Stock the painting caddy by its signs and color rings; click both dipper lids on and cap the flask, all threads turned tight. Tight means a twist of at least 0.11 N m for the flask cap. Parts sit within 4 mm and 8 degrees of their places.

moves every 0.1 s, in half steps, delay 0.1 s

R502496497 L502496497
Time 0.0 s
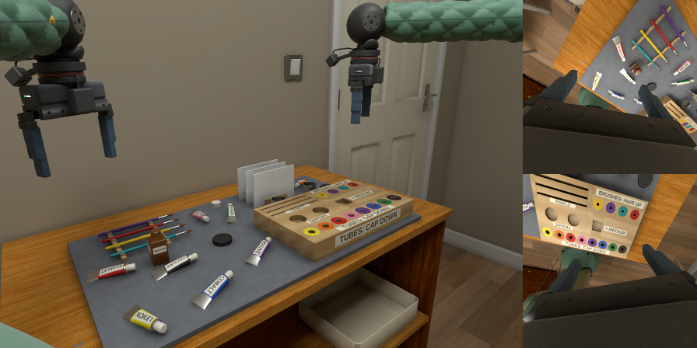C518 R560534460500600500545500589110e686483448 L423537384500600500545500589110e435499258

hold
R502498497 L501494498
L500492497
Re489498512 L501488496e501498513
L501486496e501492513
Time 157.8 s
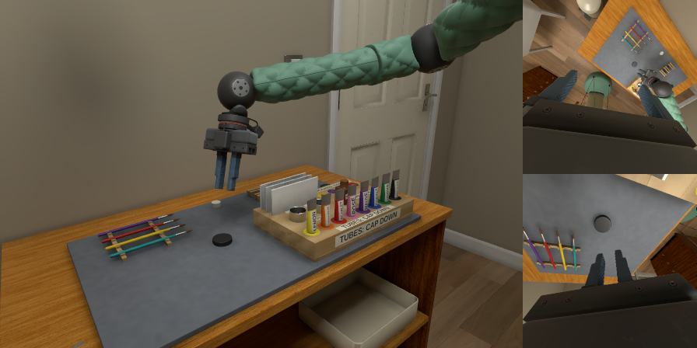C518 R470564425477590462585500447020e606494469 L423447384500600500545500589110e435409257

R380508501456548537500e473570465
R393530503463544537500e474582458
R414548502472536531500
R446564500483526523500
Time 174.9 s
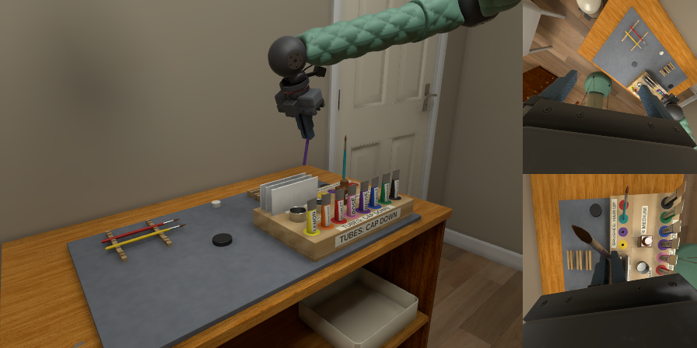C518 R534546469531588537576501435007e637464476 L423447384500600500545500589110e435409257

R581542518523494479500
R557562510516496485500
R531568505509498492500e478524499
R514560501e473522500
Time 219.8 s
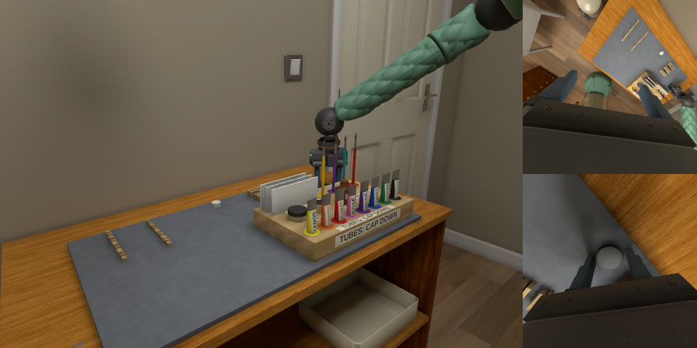C518 R550597506500600500599500510045e648468473 L423447384500600500545500589110e435409257

R500496497500500500490
R500492497500500500490
R501476498500500500490
R502456497
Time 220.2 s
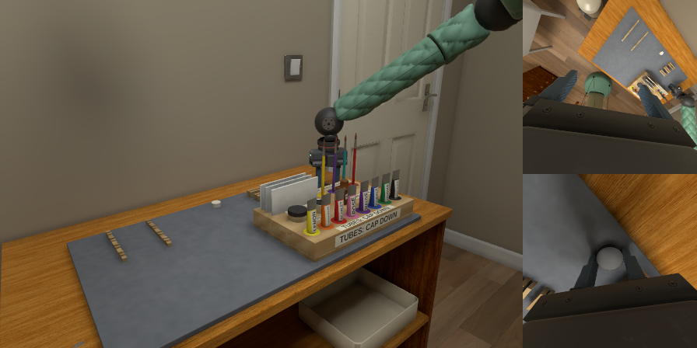C518 R549596506500600500599500511045e649467473 L423447384500600500545500589110e435409257

R502436497
R500420493
R498404489
R497396483
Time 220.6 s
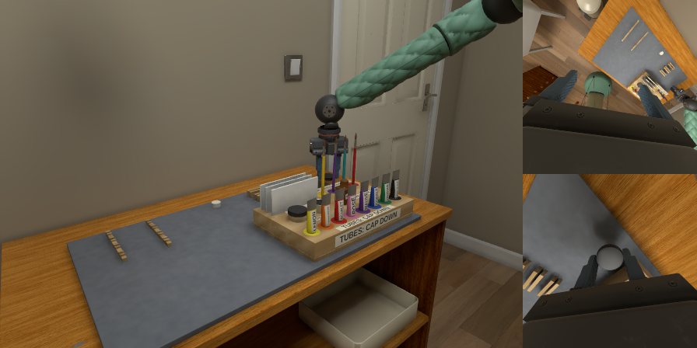C518 R549583506500600500599500511044e655461472 L423447384500600500545500589110e435409257

R495392474
R493394462
R488400452
R488404442
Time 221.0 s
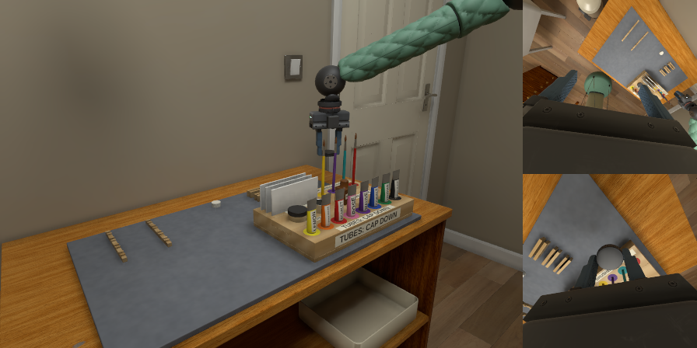C518 R548562500500600500599500510044e662454471 L423447384500600500545500589110e435409257

R483414428
R482424417
R477440406
R477450399
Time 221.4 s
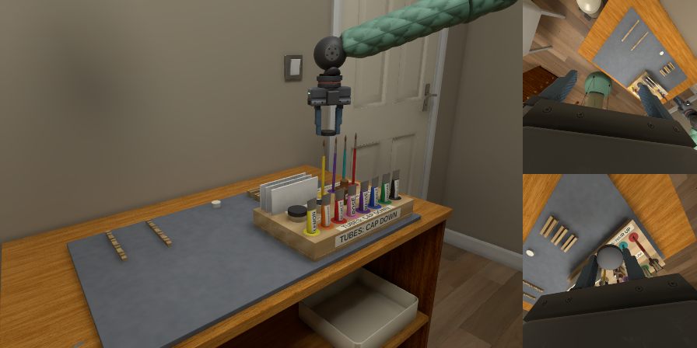C518 R544545485500600500599500510044e665451470 L423447384500600500545500589110e435409257

R475464395e475506511
R475476392
R474494394
R475514392
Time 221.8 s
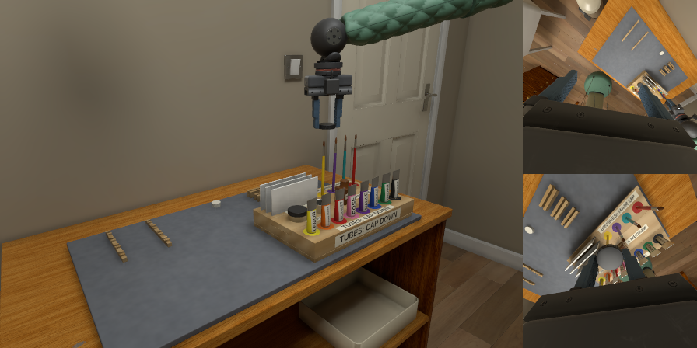C518 R539539464500600500599500510044e661452472 L423447384500600500545500589110e435409257

R480540406
R482564417
R486584438
R490594453
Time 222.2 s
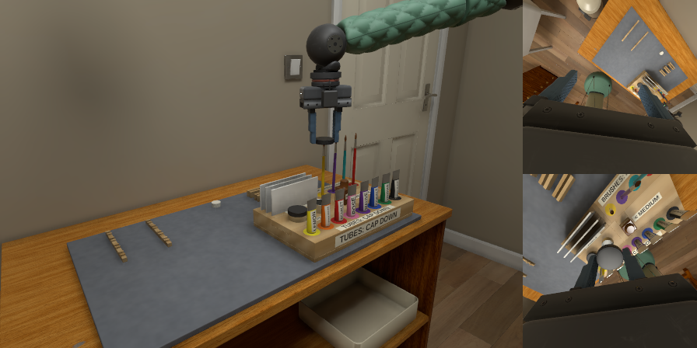C518 R534550446501600500599499510044e651459474 L423447384500600500545500589110e435409258

R496592472e454538506
R497586483
R499572492
R500560493
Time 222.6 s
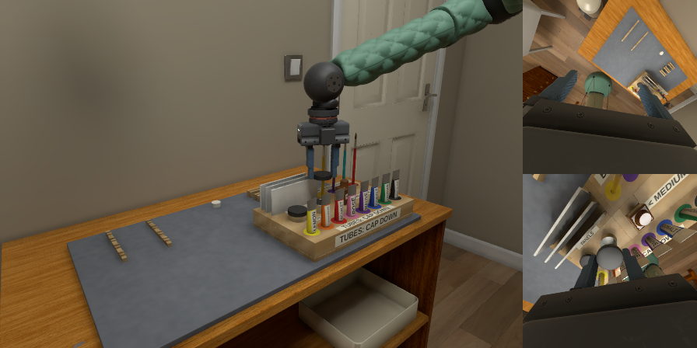C518 R533569441501600500599499510044e645466474 L423447384500600500545500589110e435409258

R502542497502500501500
R501528496
R501514498
hold
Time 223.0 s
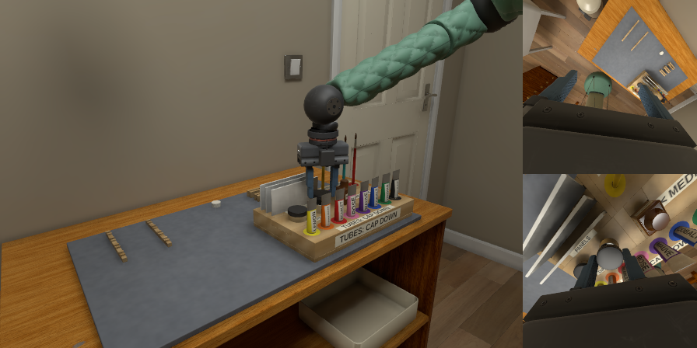C518 R533578440500600500599500510044e643469474 L423447384500600500545500589110e435409257

hold
hold
R500500497
R498506496
R498508496499500502500
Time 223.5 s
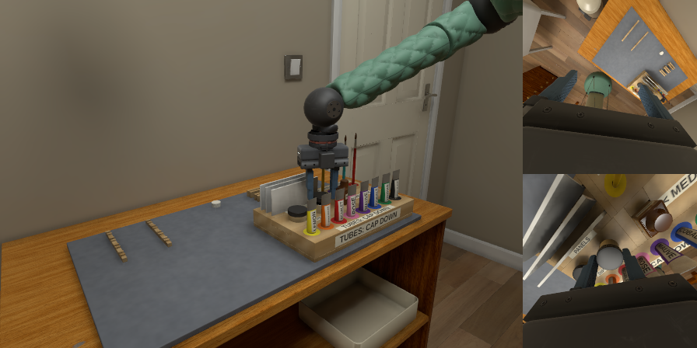C518 R533578440500600500599500510044e642470474 L423447384500600500545500589110e435409257

R500510497
R501512498500500500500
R501514498
R501514498
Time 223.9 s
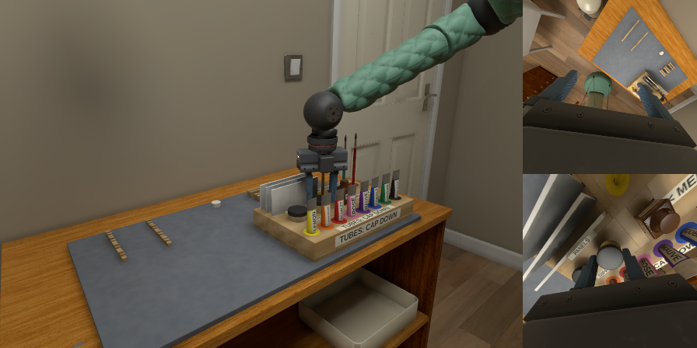C518 R533581440500600500599500510045e642471474 L423447384500600500545500589110e435409258

hold
hold
R502502497
hold
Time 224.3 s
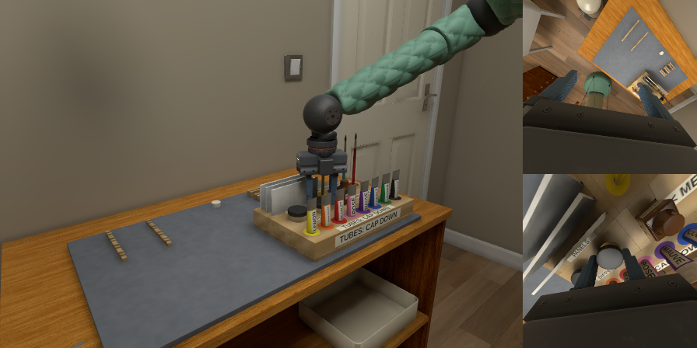C518 R533582441500600499599500511045e642471474 L423447384500600500545500589110e435409258

R502502497500500500510
hold
hold
hold
